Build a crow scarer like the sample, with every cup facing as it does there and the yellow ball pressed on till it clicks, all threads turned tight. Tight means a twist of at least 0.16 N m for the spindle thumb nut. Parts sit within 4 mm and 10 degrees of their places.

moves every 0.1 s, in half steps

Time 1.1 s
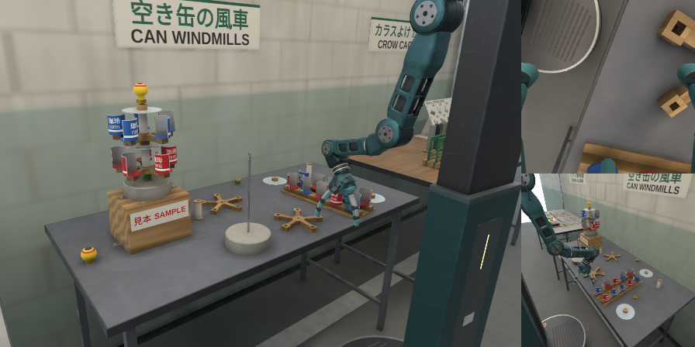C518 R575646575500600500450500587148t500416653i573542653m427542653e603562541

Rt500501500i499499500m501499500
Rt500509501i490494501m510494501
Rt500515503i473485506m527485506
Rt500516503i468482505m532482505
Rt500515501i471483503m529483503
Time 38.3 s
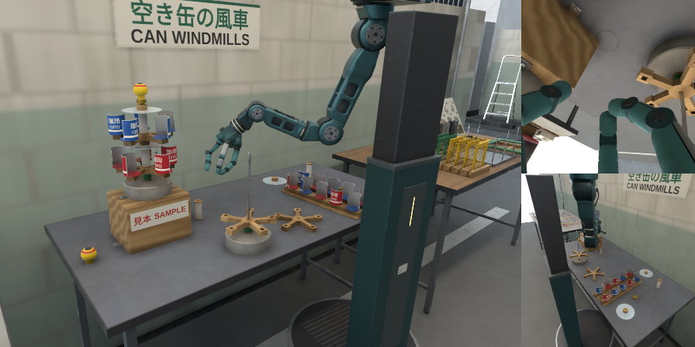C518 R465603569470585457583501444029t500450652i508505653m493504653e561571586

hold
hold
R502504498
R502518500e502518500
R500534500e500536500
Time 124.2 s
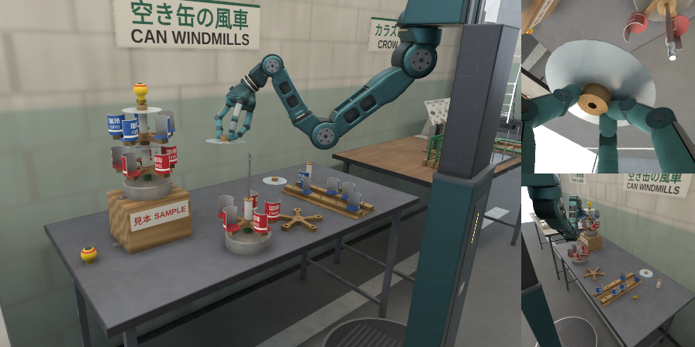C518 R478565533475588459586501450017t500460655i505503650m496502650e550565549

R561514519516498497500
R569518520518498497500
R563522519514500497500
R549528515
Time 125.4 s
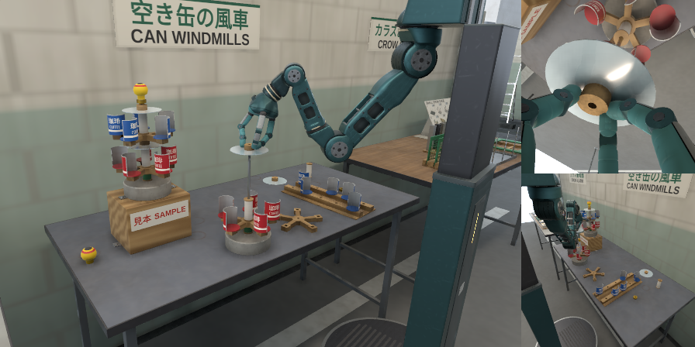C518 R495574539477593470587505450017t500460655i505503650m496502650e561575548

R500516500
R500510500
hold
hold
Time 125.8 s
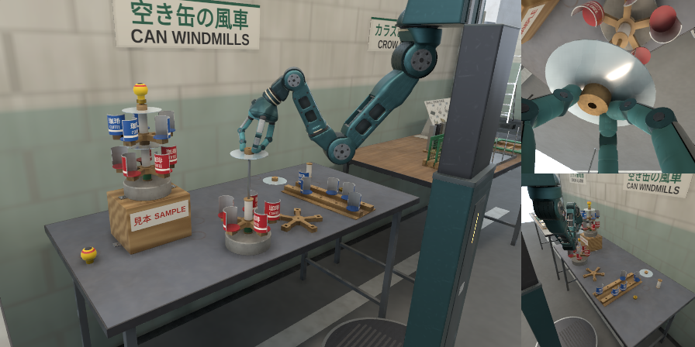C518 R495576539477593470587505450017t500460655i505503650m496502650e562577548

hold
R500524500
R500548500
R500566500
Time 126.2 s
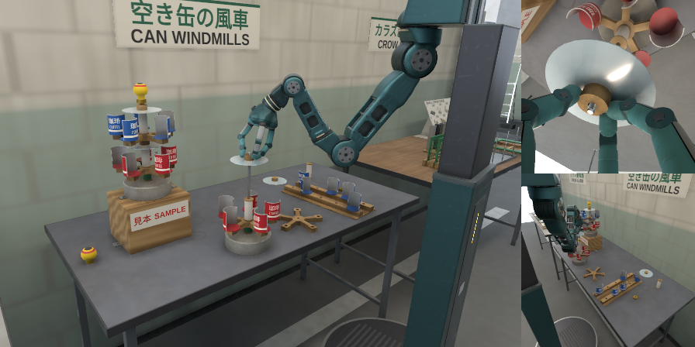C518 R495583539477593470587505450017t500460655i505503650m496502650e566579548

R500570500
R500574500
R500574500
R500576500m501500500
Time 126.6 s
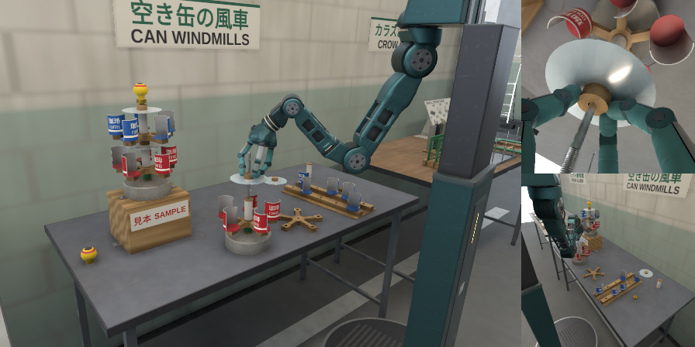C518 R495598539478593470587505450017t500460655i505503650m496502650e575584549

R500572500i496498498
R500566502
R500556502i497498499
R502550500m502499499
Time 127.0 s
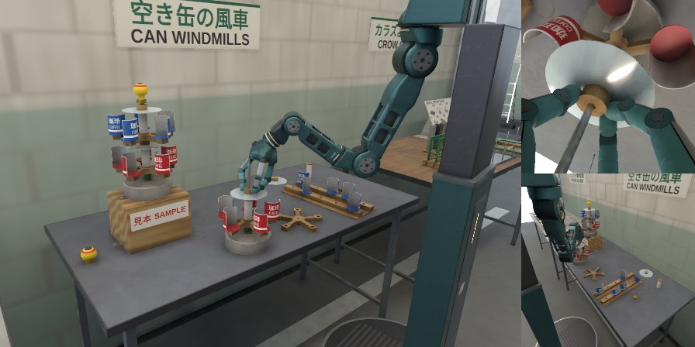C518 R495611539476592470586506450017t500460655i504502650m495503651e583588549

R498536498i499500500m503498498
R498518498
hold
hold
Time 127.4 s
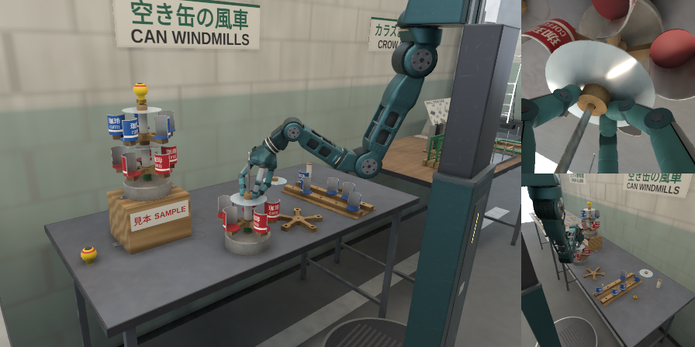C518 R495614539476592470586507450017t500460655i504503650m495503651e585589549

R498502500t500503499i502501501m498501501
Rt500491500i503502502m497502502
Rt500490500
Rt500489500
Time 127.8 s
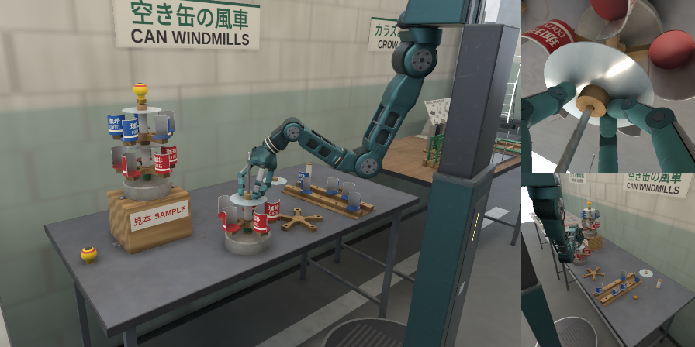C518 R495614539476592470586506450026t500452655i507504652m492504652e585589549

Rt500493499m501500500
R498500498502498498500t500494499i500500501
Rt500497499i499500501
Ri499499500
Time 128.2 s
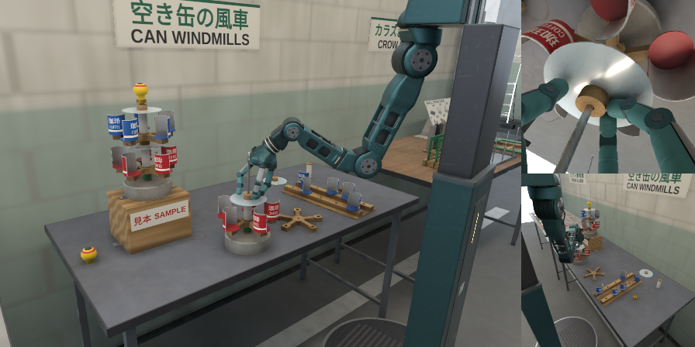C518 R495614539476593470587506451030t500446654i506504652m492505653e585588549

hold
hold
R504486502t500502499
R510468507t500503499i501500500
R515448517t500503499
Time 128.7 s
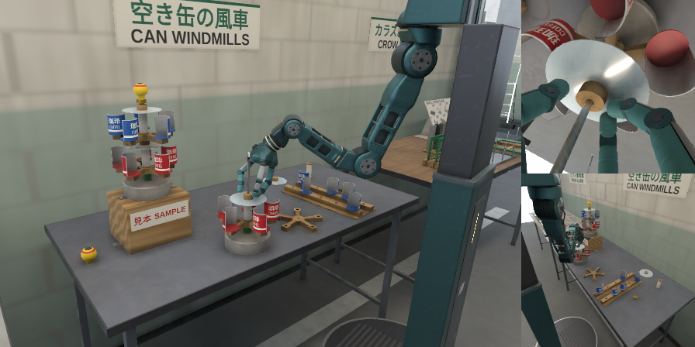C518 R496611539477593470587506451030t500448653i507504652m492505653e584588549

R522444529500504498500
R533472558500514492500t500501500
R543510588499524488500t500501500
R546542604499534486500
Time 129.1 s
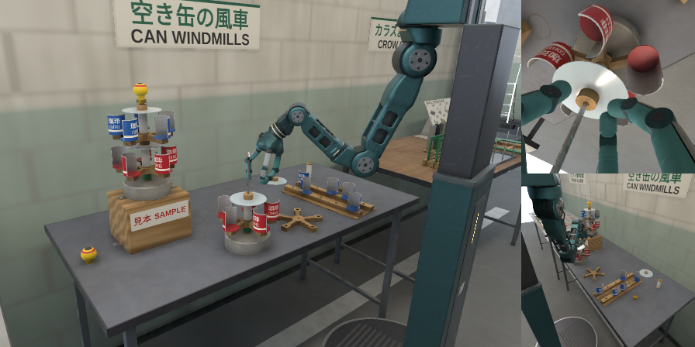C518 R503605551478594472582502443029t500449653i507504653m492505653e585588552

R542562606497538488500
R540576604499540490500
R539580602500542492500
R541582598502542496500
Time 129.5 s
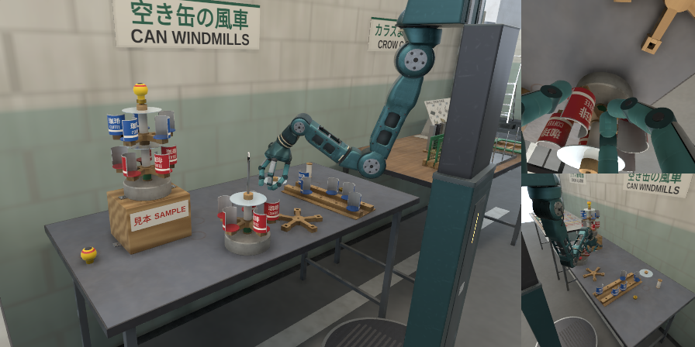C518 R512620574478595477562495422029t500450653i507504653m492505653e593591556

R541582598502540500500
R541582596504538504500
R541578590506536506500
R534562570506528508500
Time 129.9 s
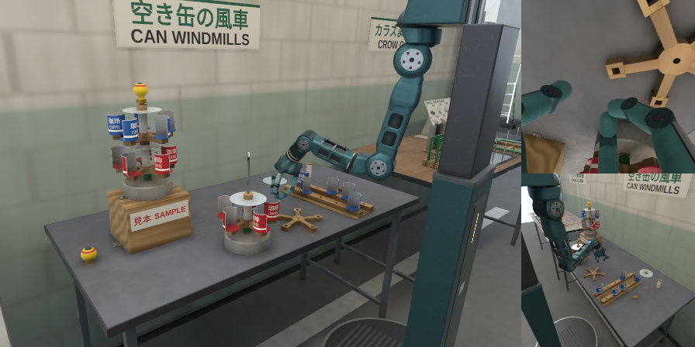C518 R520637594471595485538497407029t500450653i507504653m492505653e601592556

R523544549506520506500
R511522525504510504500
hold
hold
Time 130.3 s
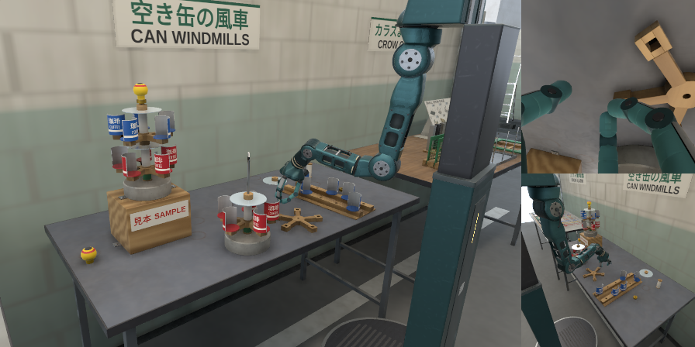C518 R523643601467594490529500404029t500450653i507504653m492505653e604593555

hold
hold
B499500500
B491500498
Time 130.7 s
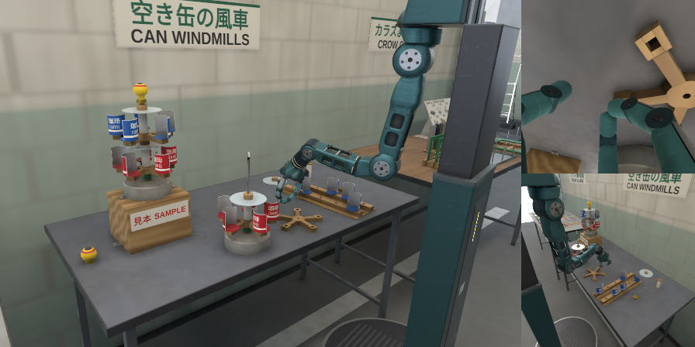C518 R523643601467594490529501404029t500450653i507504653m492505653e604593555

B477500496
B461500494
B450500494
B446500493
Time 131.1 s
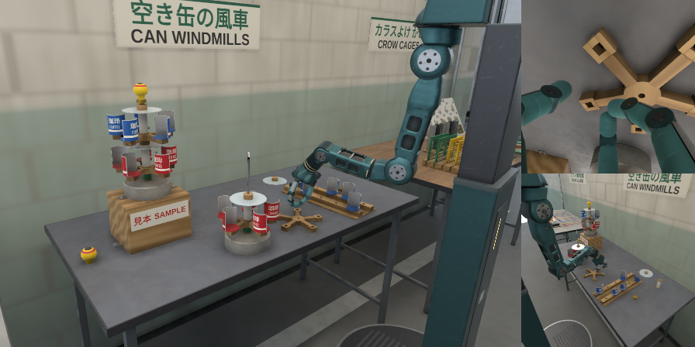C518 R537643591467594491528500404029t500450653i507504653m492505653e614593546

B450500492
B459500493
B474500495
hold
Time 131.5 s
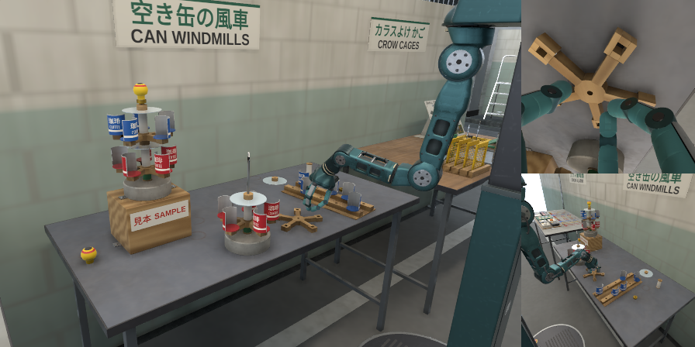C518 R549643581466594492526501403029t500450653i507504653m492505653e628593534

hold
hold
hold
hold
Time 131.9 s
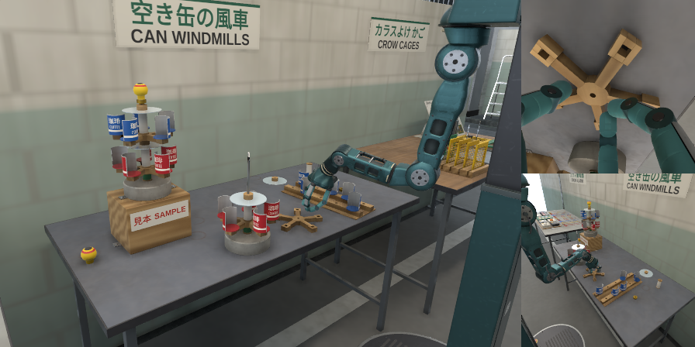C518 R548643582467594492526500403029t500450653i507504653m492505653e627593534

hold
hold
hold
R496522504t500501500i499499500m502499500
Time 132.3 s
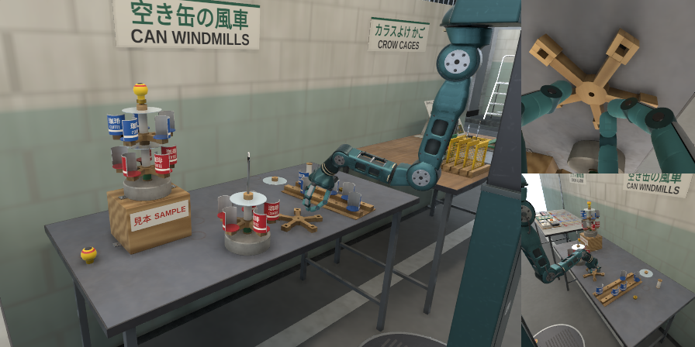C518 R548643582467594492526501403028t500450653i507504653m492505653e628593534

R496542504t500505500i496498500m504498500
R498552502498502500500
R500552502t500505500
R498540504t500505500
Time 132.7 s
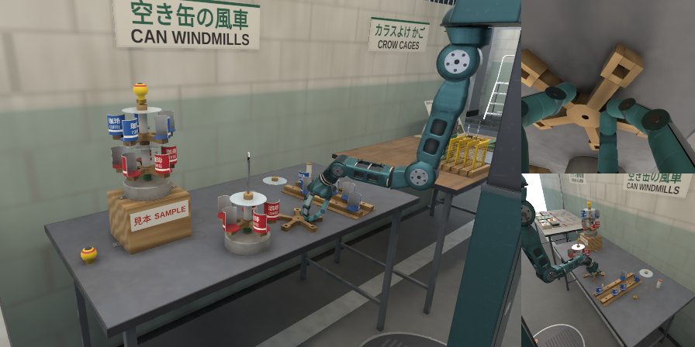C518 R548654583467594491525499403024t500455653i506504654m493504654e626592535

R498524506t500505500
Rt500505499
R500504502t500506500
Rt500505500
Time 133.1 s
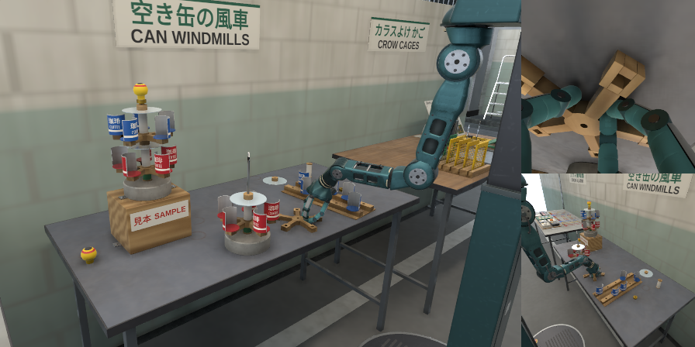C518 R548656583467594491525500403019t500461652i505503653m493504654e626592535

Rt500505500
Rt500505500i499499499
Rt500505500
Rt500505500m503498498
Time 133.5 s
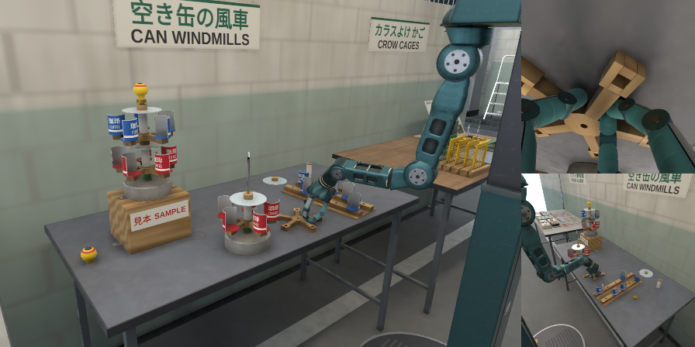C518 R548656583467594491525500403015t500467653i505503653m493504654e626592535

Rt500505500
Rt500505500
Rt500505500
Rt500505500i499500500
Rt500509497i490494493m513492491
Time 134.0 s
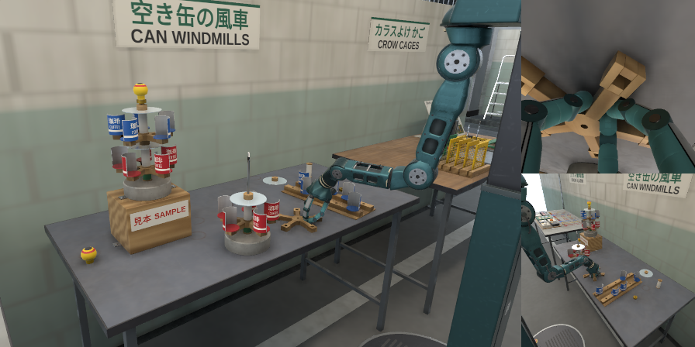C518 R548656584467594491525500403011t500473653i505503653m492504654e626592535

Rt500527486i469482471m534480469
Rt500540472i457475445m545474442
R500500500t500536477i459476452m543475450
Rt500531482i462478460m540477458
hold
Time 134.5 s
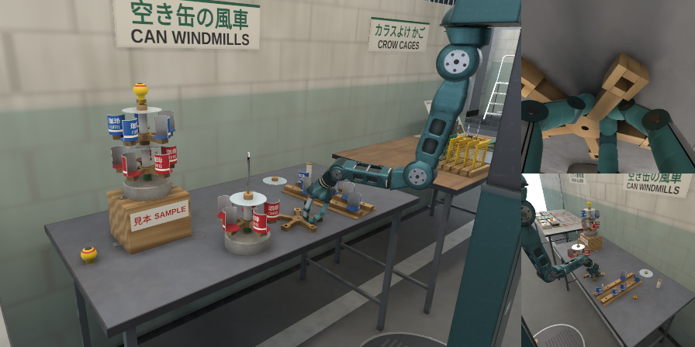C518 R548656584467594491525499403006t500477651i504503652m495503652e626592535

hold
R500476500
R498448500
R494424496498502500500
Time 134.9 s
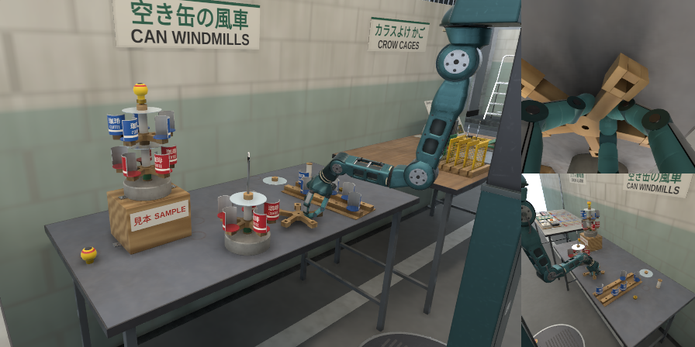C518 R548649584467594491525500403006t500477651i505503652m495503653e626592535

R487410491496506502500t500532480i460477456m541476454
R475392483494510504500t500536476i458476448m544475446
R465378474492512506500t500540472i456474441m546474439
R458372464492508506500t500541470i455474437m546473435
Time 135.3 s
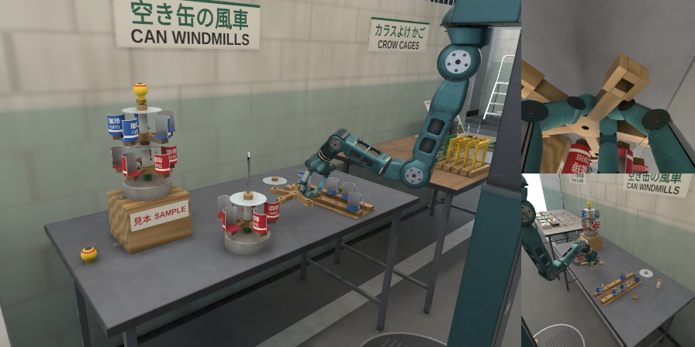C518 R542626579463592490518496402006t500477651i504503651m495503652e623592536

R456374458494500506500
R453378450498490506500
R453382444502482508500
R451384437504478508500
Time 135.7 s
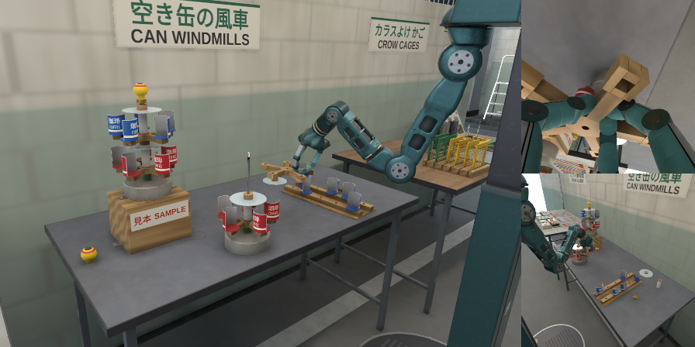C518 R532600568459590487526498403006t500477651i504503651m495503652e611589539

R448390433504476508500
R442394427503476510500
R440402423501478510500
R436412417500480506500
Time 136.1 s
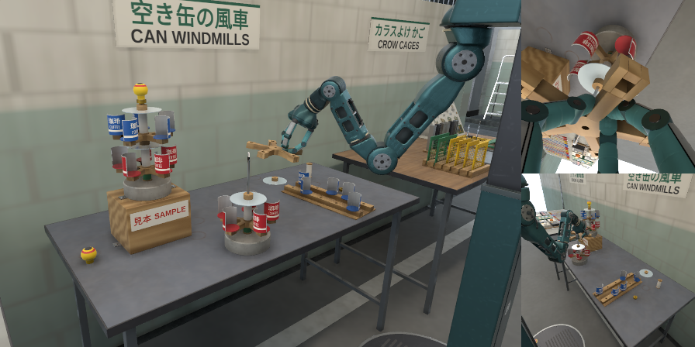C518 R520578552456588482541502409006t500477651i504503651m495503652e594581538

R433424409500478500500
R431440402503470490500
R433454399507464482500
R447470415507468482500
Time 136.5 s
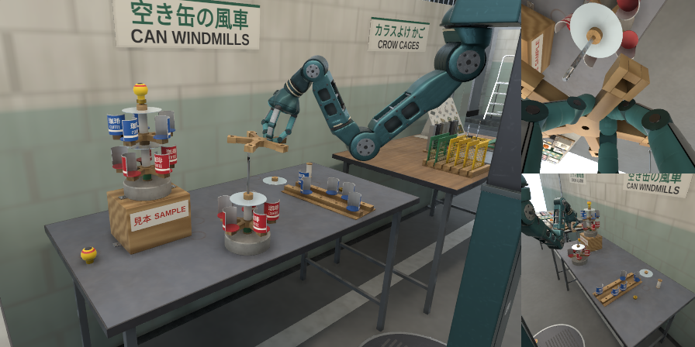C518 R506567532469592477560500420006t500477651i504503651m495503652e576568531

R465482440507476488500
R482492471504488494500
R496496492500496500500
hold
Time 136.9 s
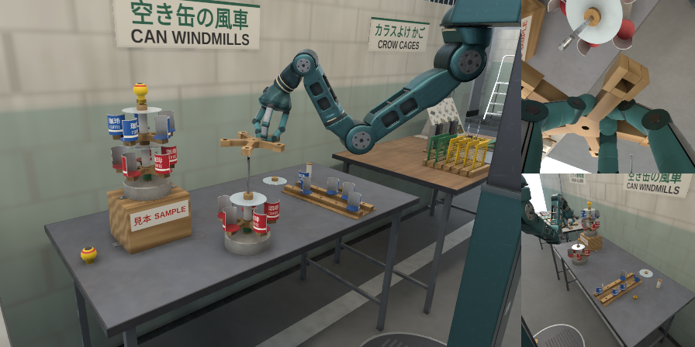C518 R503565526475594477567500426006t500477651i504503651m495503652e570562527

hold
hold
hold
R495506528498500498500
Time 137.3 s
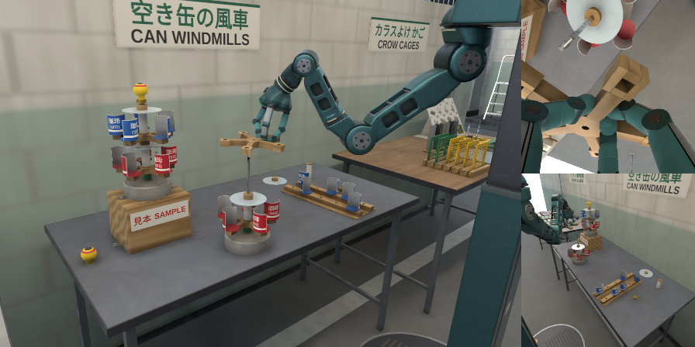C518 R503565526475594477567499426006t500477651i504503651m495503652e571563527

R489510559498500496500
R486516577496500494500
R486520575496500494500
R489526561
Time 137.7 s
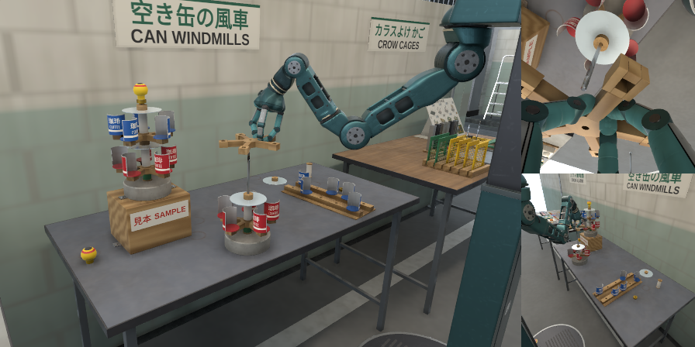C518 R500569541479594474567494426006t500477651i504503651m495503652e570561536

R492526540
R497518520
hold
R500500500
R500500500
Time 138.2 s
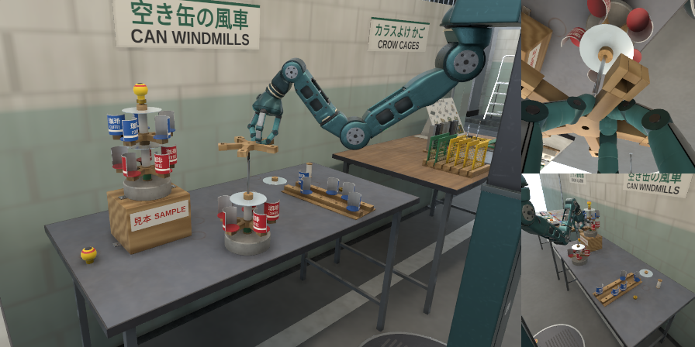C518 R499572545479594474567495426006t500477651i504503651m495503652e571562539

R500502500
R500508500
R500514500
R500516500
